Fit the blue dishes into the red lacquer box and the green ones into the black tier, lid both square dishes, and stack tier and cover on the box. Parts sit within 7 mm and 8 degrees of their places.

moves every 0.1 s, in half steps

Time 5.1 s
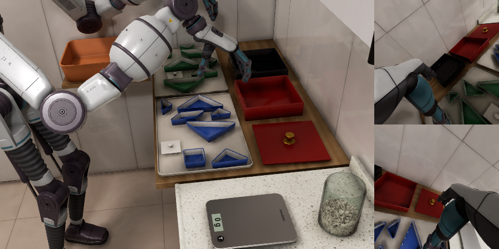C535 R516655532499600500598501479119t521486652i530630654m506630655e405648475 L499657667501600500402501521119t521513652i530370654m506370654e377660688

hold
B501498499
B504494498
B508489495
B512483493
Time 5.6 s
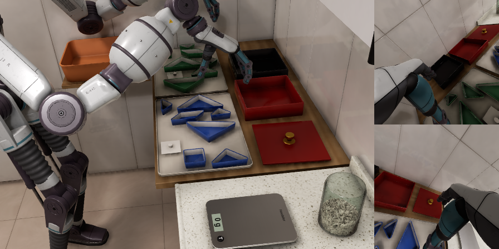C535 R517655528500600500598500478119t521486652i530630654m506630655e406648472 L501657663501600499402501522119t521513652i530370654m506370654e379660686

B515478490
B518473488
B521469486
B523466486
B525464485
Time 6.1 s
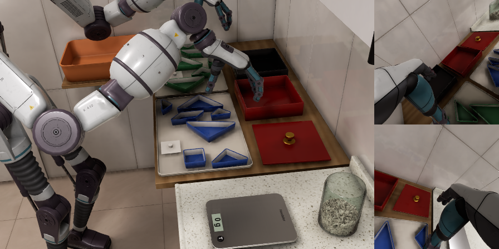C535 R522655501499600500596501473119t521486652i530630654m506630655e408648453 L512657637501600499404501527119t521513652i530370654m506370654e390660667

B526463484
B526462483
B525463484
B524464484
B522467485
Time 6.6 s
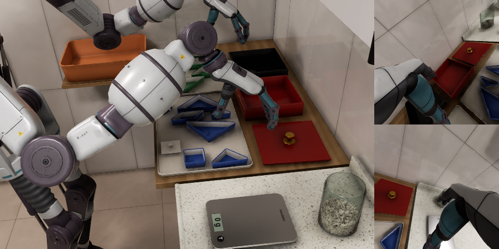C535 R526655471499600500595501468119t521486652i530630654m506630655e409648427 L524657607501600500405501532119t521513652i530370654m506370654e405660642

B520470487
B518474489
B515478491
B511484493
B507490495
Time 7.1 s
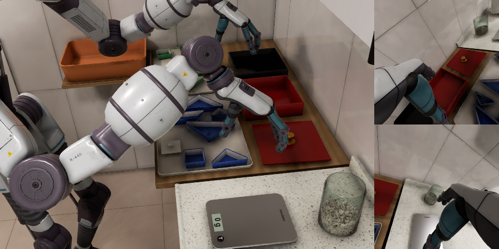C535 R528655448499600501593501464119t521486652i530630654m506630655e409648409 L531657583500600500407500536119t521513652i530370654m506370654e413660625

B504495498
hold
hold
hold
hold
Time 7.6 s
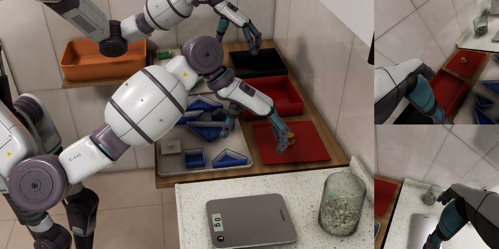C535 R528655447499600500593501464119t521486652i530630654m506630655e410648408 L531657583501600500407501536119t521513652i530370654m506370654e414660623

hold
Le498494511
Le494476536
Le492458556
Le491450563
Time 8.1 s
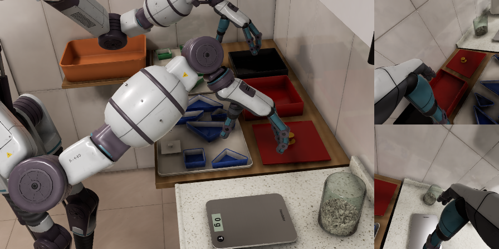C535 R528655447500600500593501464119t521486652i530630654m506630655e410648408 L532657583501600500407501536119t521513652i530370654m506370654e414655629

Le491448561
Le493446560
L500500500e494442558
Le496440556
Le497438551
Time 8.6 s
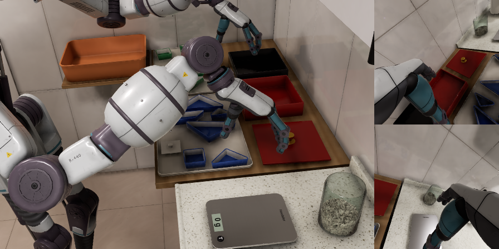C535 R528655447500600500593501464119t521486652i530630654m506630655e410648408 L532657583501600500407501536119t521514652i530370654m506370654e413640645

Le499436549
Le500434547
Le502434542
Le501456526
hold
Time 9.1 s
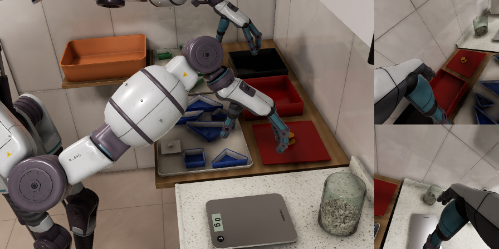C535 R528655447500600500593501464119t521486652i530630654m506630655e410648408 L532657583501600500407501536119t521514652i530370654m506370654e414624656

L498502500
hold
hold
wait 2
Li502500500m501500500
Li503500500m502500500
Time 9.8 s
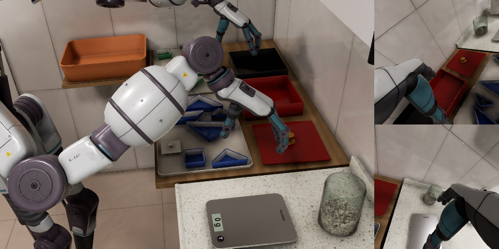C535 R528655447499600500593501464119t521486652i530630654m506630655e410648408 L531657583501600500407501536119t521514652i531371654m506370654e413624656

Li503500500m503500500
hold
hold
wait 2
R489500496500498500500 L498504500500496502500t500499500i500504501m500501500
R476500488500496500500 L494510499500490502500t500496501i500508501m500505500
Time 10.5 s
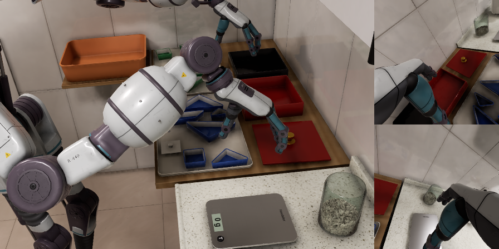C535 R527655447499600500594501465119t521486652i530630654m506630655e409648407 L531658583500600500406500534119t521513652i533373654m509370654e413624656

R453504474500492500500 L486520499500482502500t500493501i500510501m500508500
R432506463500488500500 L478528500503474504500t500490501i501510500m500510500
R412514453500484500500 L473536499503466506500t500489501i501510500m500511500
R403520448502482502500 L471542497501462508500t500489500i500510500m500511500
R399528447500482502500 L469548497501460508500t500489500i500510500m500511500
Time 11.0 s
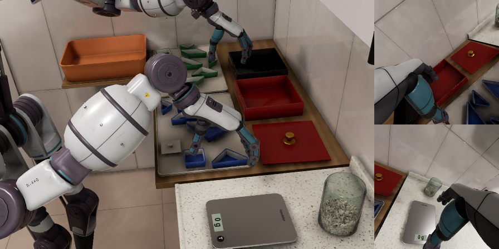C535 R506658436500600500597500477119t521486652i530630654m506630655e391653395 L525667583495600499400495507089t522498653i534390655m509386654e410631653

R401528449500482502500 L469552499501460508500t500489500i500511500m500511500
R408528452500484502500 L469558499501460508500t500489500i500511500m500511500
R421526457502486502500 L472560501501460508500t500490500i500511500m500511500
R444520469502490502500 L471560499501460508500t500490500i500511500m500511500
R466514482500494502500 L469562499499460506500t500490500i500511500m500511500
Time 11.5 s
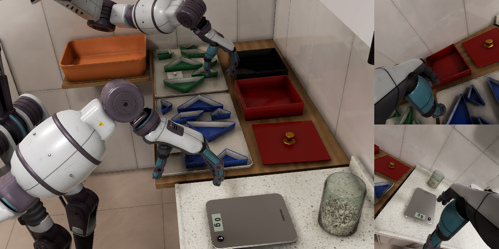C535 R486664426501600500599499489119t521486652i530630654m506630655e365654382 L517682583489599495405488471056t522482653i534407655m509404654e404643645

R484508493 L470560501499460506500t500491500i500511500m500511500
L470560501499460508500t500491500i500511500m500511500
L472552501499460508500t500490500i500506500m500511500
L472548501497462507500t500490500i500506500m500511500e484536466
L472540501497464505500t500489500i500505500m500505500
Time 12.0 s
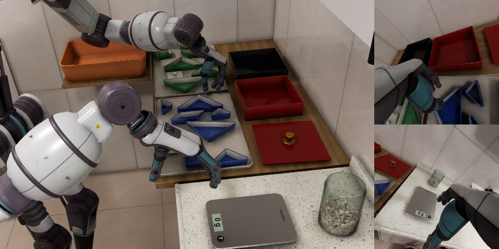C535 R485665425500600500599500490119t521486652i530630654m506630655e363654380 L509696583486598488422482440027t522467654i534420655m509421655e398655635

L474532501499470504500t500495500m500504500
L484522499499478504500t500496500
L490516500500486502500t500498499i500502499m500503499
L496508501500494502500t500498500i500500499m500501500
hold
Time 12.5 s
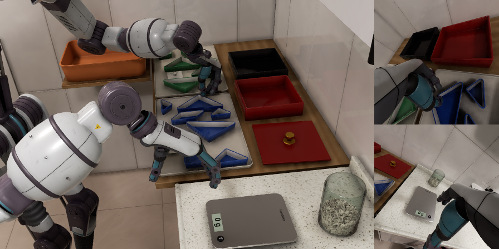C535 R485665425500600500599500490119t521486652i530630654m506630655e363654380 L505700583486598485433479429017t522462653i534424654m509424654e395660630

Li500499500m500499500
hold
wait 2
L500520498t499495499i500502500m500503500
L501538496t499494499i500504500m500504500
L499538496m500504500
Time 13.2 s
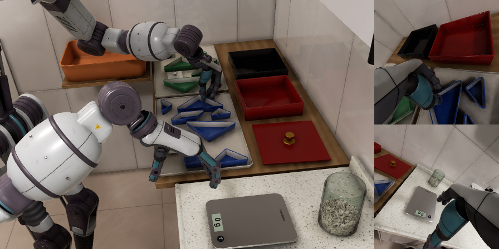C535 R485665425500600500599500490119t521486652i530630654m506630655e363654380 L505704583485598485433479429013t521458653i534425654m509425654e395661629

L502522498500500498500t500496500i500504500m500504500
L500512500i500504500m500504500
Lt500497500i500504500m500504500
Lt500496500i500504500m500505500
Li500504500m500499500
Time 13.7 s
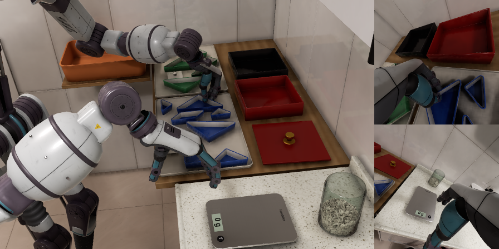C535 R485665425500600500599500490119t521486652i530630654m506630655e363654380 L505708583486598485432479429001t521453653i534431655m509431655e394661629

Lt500501500i500505500
Lt500497499i499501499m500502499
Lt501490497i498504498m500507498
Lt502482494i498506497m499510497
L500498502t502482493i499508497m499508496
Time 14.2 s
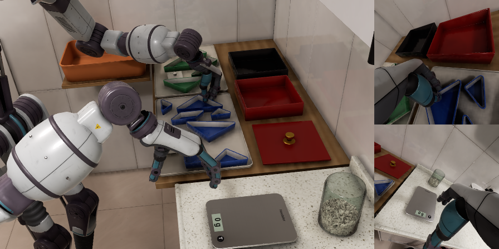C535 R485665425500600500599500490119t521486652i530630654m506630655e363654380 L505708583486598485432479429000t521451653i533432654m509433654e394661629

L500492502i499508497m499508496
L500476500t502483494
L502456500
L504432499500504500500e522482518
L506418499500510500500e529474525
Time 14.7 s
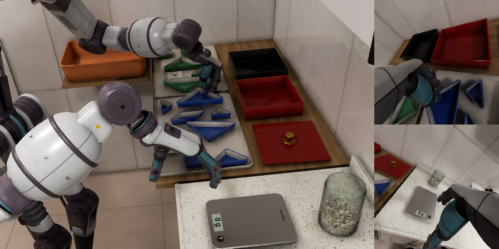C535 R485665425500600500599500490119t521486652i530630654m506630655e363654380 L506697583487598485431480431000t521451653i534433654m509433654e396660631

L513420502500524502500e530466533
R500500500 L521434502498538502500e529458539
L529462503498550502500e524452544
L535488502498560502500e520450545
L537498502498564500500
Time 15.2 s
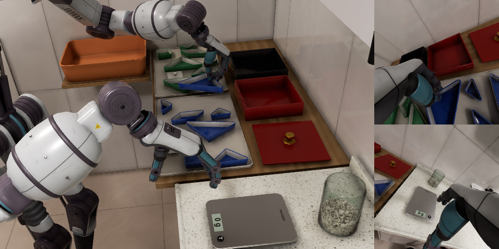C535 R485665425500600500599500490119t521486652i530630654m506630655e363654380 L512685583481598493409479464000t521451653i534433654m509433654e403649640

L537500502498566500500
L535500502498566500500
L535500504498566498500
L535500504498566498500
L535500504496566499500
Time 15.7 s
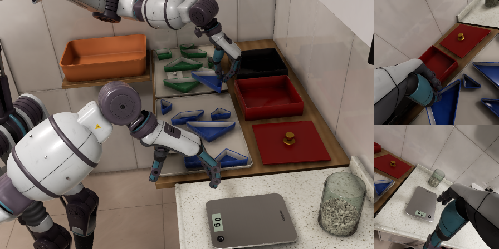C535 R485665425500600500599500490119t521486652i530630654m506630655e363654380 L522685584480598506405479522000t521451653i534433654m509433654e410636649

L537500502496566501500
L537500502498566500500
L535500504498564500500
L535500504498564500500
L535500504498566500500
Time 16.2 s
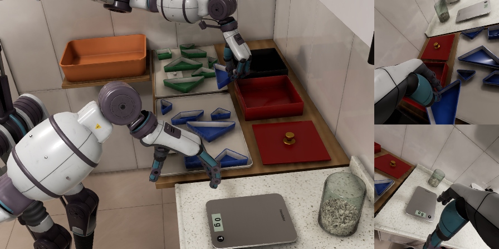C535 R485665425500600500599500490119t521486652i530630654m506630655e363654380 L531685585486598516434479572000t521451653i534433654m509433654e422627650

L533500502498566500500
L533500502498564500500
L533500502500564500500
L535498502500566500500
L533498504500566500500
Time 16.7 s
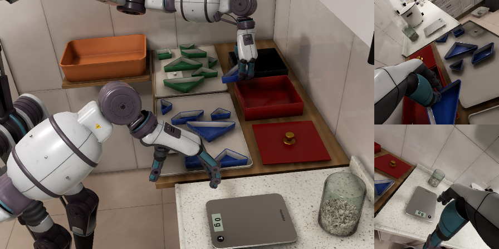C535 R485665425500600500599500490119t521486652i530630654m506630655e363654380 L540685585498598520486480597000t521451653i534433654m509433654e436627642

L533498504500566500500
L533500504502564502500
L535500504502564502500
L533502504502564500500
L529502505502558500500
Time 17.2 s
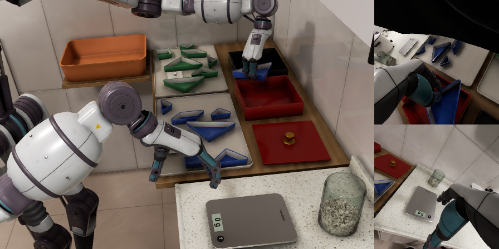C535 R485665425500600500599500490119t521486652i530630654m506630655e363654380 L549686586510598517543481588000t521451653i534433654m509433654e452626629

L525504504502550500500
L519502503504536499500
L511502502504522501500
L505500503502510500500
hold
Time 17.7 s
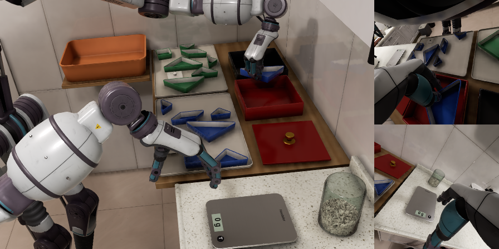C535 R485665425500600500599500490119t521486652i530630654m506630655e363654380 L553687587514598515562480576000t521451653i534433654m509433654e459624621

L500500500502500500500
hold
L500502498502500500500
L500514498504502499500
L498532498508502499500
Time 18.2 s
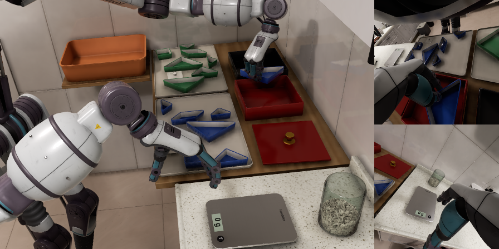C535 R485665425500600500599500490119t521486652i530630654m506630655e363654380 L553689587514598517563478575000t521451653i534433654m509433654e460624621

L498550498
L498562498504502499500
L500562502
L501556504
L501544506
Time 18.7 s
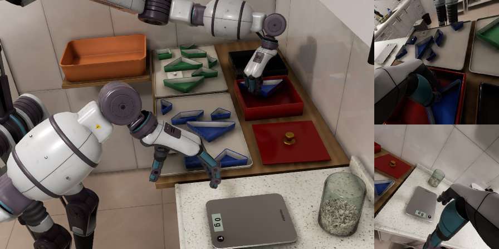C535 R485665425500600500599500490119t521486652i530630654m506630655e363654380 L553703587514597519564476573000t521451653i534433654m509433654e460629617

L499530506
L498514502
hold
hold
hold
L500500500t501491497i499504498m500504498
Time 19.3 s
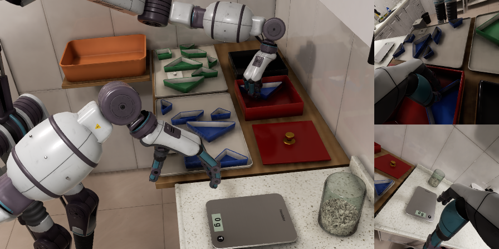C535 R485665425500600500599500490119t521486652i530630654m506630655e363654380 L553707587515597519564476573000t521451653i534433654m509433654e460630615

Lt500501500i500501500m500501500
Li500499500m500499500
hold
Lt500500499i500499500m500499500
Li500498500m500498500
Lt500504500i500494500m500494500
L500500500t500508500i500493500m500492500
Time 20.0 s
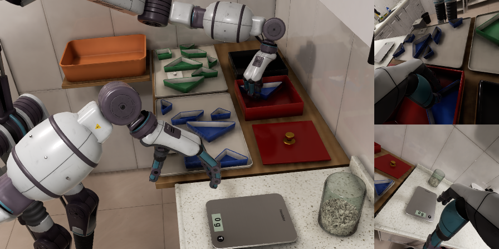C535 R485665425500600500599500490119t521486652i530630654m506630655e363654380 L553707587515597519564476573003t521454652i534430654m509431654e460630615

hold
Lt500504500
hold
Li500499500
L500490500
L500472500
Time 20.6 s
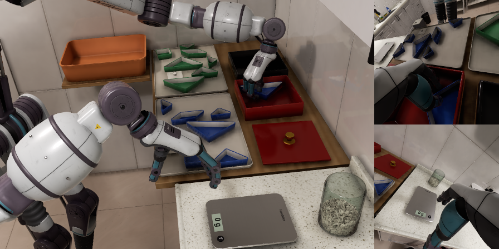C535 R485665425500600500599500490119t521486652i530630654m506630655e363654380 L553706587515597519564476573018t521461653i534423654m509423654e460630616

L502454500
L502440500
L500446500
L498468500498498500500
L487490496498492502500
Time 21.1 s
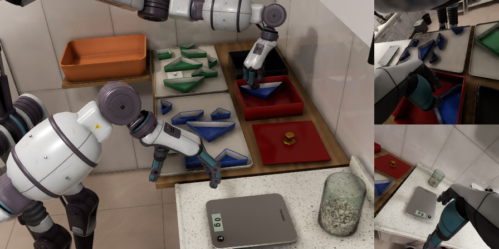C535 R485665425500600500599500490119t521486652i530630654m506630655e363654380 L553694587515597519563476574018t521461653i534423654m509423654e459626620

L471498495499482506500
L445498490498468511500
L416498485496452513500
L399500482493444516500e418506576
L397500482491442516500e415494580
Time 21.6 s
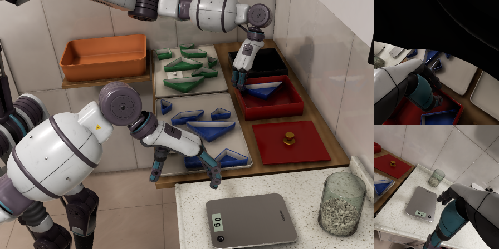C535 R485665425500600500599500490119t521486652i530630654m506630655e363654380 L536694584499598520538482591018t521461653i534423654m509423654e446629632

L403500483489444516500e414490576
Re503496493 L412502483488450514500
L420502486488454510500
L425498489487456508500
L427504491487460508500
